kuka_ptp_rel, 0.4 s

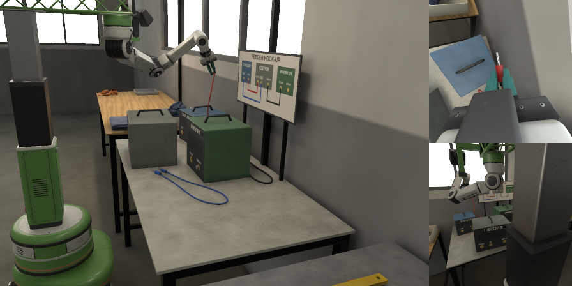R joints -55 67 50 95 -38 -107 -96, 910 200 454, 44 27 -86, 90 -13 42, 14. Torso joints 600. Base. Camera 162 -1823 655, 34 89 -29, 94 -35 3

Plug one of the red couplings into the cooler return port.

GRIP(0.0)
